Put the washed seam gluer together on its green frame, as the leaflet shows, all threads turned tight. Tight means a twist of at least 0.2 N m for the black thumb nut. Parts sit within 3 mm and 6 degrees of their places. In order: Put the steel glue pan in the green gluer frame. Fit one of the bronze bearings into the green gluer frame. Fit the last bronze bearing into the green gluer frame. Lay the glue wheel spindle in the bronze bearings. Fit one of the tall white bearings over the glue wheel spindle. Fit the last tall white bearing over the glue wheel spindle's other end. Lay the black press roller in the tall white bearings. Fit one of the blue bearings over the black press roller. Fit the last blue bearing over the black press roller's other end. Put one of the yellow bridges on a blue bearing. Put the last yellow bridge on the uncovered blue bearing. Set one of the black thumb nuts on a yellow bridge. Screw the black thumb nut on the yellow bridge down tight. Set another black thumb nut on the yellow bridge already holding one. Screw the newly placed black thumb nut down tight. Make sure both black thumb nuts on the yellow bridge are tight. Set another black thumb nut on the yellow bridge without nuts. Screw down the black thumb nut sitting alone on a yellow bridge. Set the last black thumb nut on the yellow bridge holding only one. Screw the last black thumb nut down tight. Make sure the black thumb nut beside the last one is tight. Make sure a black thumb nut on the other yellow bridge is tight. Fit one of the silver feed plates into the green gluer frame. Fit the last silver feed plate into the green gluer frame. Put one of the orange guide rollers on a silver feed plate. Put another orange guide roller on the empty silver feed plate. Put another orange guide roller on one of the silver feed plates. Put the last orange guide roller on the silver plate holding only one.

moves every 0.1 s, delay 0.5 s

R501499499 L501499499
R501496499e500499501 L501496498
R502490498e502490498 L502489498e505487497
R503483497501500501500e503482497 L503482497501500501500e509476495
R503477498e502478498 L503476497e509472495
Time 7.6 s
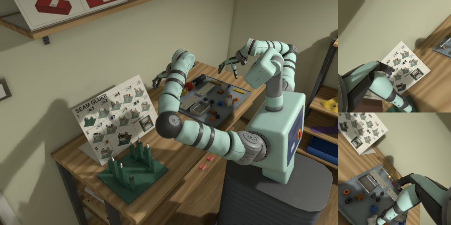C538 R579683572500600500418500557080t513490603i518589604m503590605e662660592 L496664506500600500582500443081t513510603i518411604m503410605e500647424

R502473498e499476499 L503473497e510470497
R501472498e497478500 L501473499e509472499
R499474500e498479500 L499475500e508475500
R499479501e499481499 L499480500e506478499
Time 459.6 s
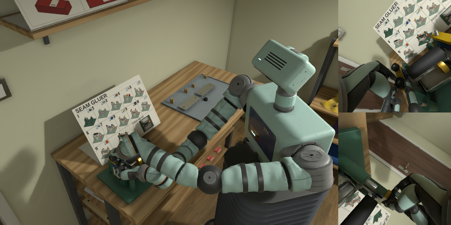C538 R452710435452524585413500451013t513521604i514556605m506538553e532708471 L450709436499600500585501447000t502467600i513445606m506462553e534671387

Ri499503501m500499506 Lt513520504i500495500m499500505
Rt500500501m499500507 Lt513517502i499499500m499500505
Rm499500506 Lt509513501
Ri500499500m499500505 L501499499500499500500t502502500m500500503
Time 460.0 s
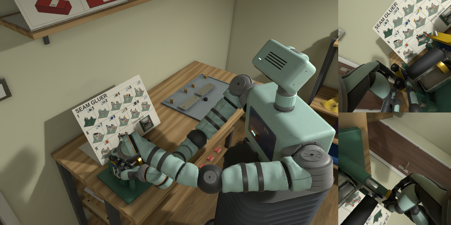C538 R452711435452524585413500451019t513517604i513560605m506538553e531707472 L450709436499600500585501447006t502470601i513442605m506463554e534671388

R501498500500493500500m500500502e495503514 L502499499500494500500t496494500i500501500
R502498501500485500500m500501500 L504498501500487500500t494492500
R503499503500482500500 L504498502500482500500
R504498503500481500500m500500499 L503498501500481500500
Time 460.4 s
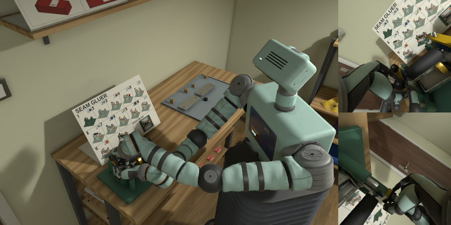C538 R452710436452524585413500451022t513515605i513563606m505536561e531708472 L450709437499600500585500447029t518491605i513437605m505463561e534671388

R503498502500481500500 L502498501500481500500
R502498502500481500500 L502498500500481500500
R502499503500481500500 L501498499500481500500
R503498503500481501500 L501498499500481500500
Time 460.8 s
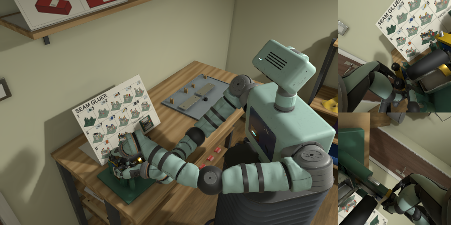C538 R451711436438524575423500436021t513516605i513563606m505537563e530711482 L451709437500600500593500462023t513485605i513437605m505463562e534672387

R503498503500481500500 L502499500500482500500
R502498502500482500500 L502498500500483500500
R501498501500489500500 L502498500500488500500
hold
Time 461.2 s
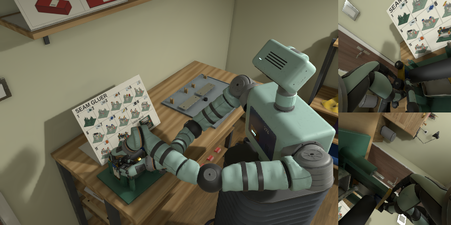C538 R452711436421524556442500418021t513516605i513563606m505536562e528712494 L451709437500600500599500487022t513484605i513437605m505463562e534671389

R500498499500499500500
Rt500503500i500497500 Lt500498500i500502500
Rt500506500i500494500 Lt500495500i500505500
Ri500494500
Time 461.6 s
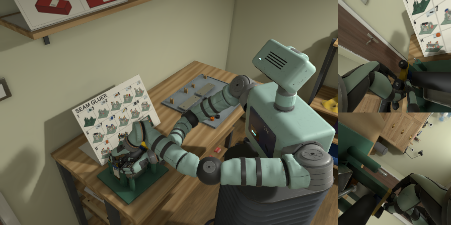C538 R452711437409524533466500406021t513516605i513563606m505536562e526709510 L451709437500600500599500514022t513484605i513437605m505463562e534670394

Rt500505500i500494500 Lt500495500i500505500
Rt500505500i500494500 Lt500495500i500505500
Rt500505500i500499500 Lt500495500i500505500
Rt501513496i502485495m500500499 Lt500495499i501505499
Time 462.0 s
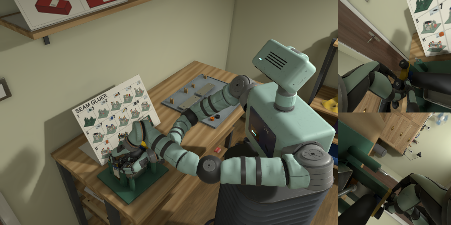C538 R452711437408524531468500405017t513518605i513560606m505536562e526708512 L451709437500600500599500516019t513483605i513439605m505463562e534669396

Rt503527489i505472488m500500498 Lt501480493i503519493m500500498
Rt505537480i508462478m500500497 Lt504467485i506531484m500500497
Ri508464479 Lt504463480i506535480
R502498499500501500500t505537481i508463479m500500497 Lt504463480i507535480m500500497
R502498498500505500500 L502498499500505500500t504463481
